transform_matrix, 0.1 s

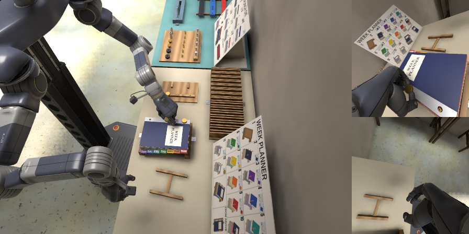R 443 -364 187, 20 54 -82, -28 -77 -57, 29, tips 14 25 124, 23 68 126, 7 69 125, -10 40 66, -22 39 59. L 465 -23 88, 0 0 -100, -90 45 0, 8, tips 18 -30 106, 18 -63 107, 7 -43 70, -10 -40 62, -21 -40 56. Base. Camera 694 -528 956, -19 52 -84, 96 28 -5
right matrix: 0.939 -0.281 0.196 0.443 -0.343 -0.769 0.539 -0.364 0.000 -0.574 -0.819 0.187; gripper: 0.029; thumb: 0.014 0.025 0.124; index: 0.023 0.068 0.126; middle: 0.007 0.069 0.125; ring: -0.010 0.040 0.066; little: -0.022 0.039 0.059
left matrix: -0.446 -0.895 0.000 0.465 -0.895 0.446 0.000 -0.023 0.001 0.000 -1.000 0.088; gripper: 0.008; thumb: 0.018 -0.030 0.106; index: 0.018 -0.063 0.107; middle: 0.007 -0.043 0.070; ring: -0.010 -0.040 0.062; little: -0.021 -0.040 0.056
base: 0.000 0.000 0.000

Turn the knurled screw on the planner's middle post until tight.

right matrix: 0.939 -0.282 0.196 0.444 -0.343 -0.770 0.538 -0.365 -0.001 -0.573 -0.820 0.186; thumb: 0.015 0.025 0.124; little: -0.021 0.039 0.059
left matrix: -0.791 -0.612 -0.003 0.466 -0.612 0.791 0.000 -0.023 0.002 0.002 -1.000 0.086; gripper: 0.000; thumb: 0.019 -0.045 0.099; index: 0.020 -0.049 0.100; middle: 0.007 -0.043 0.067; ring: -0.010 -0.040 0.059; little: -0.021 -0.040 0.054
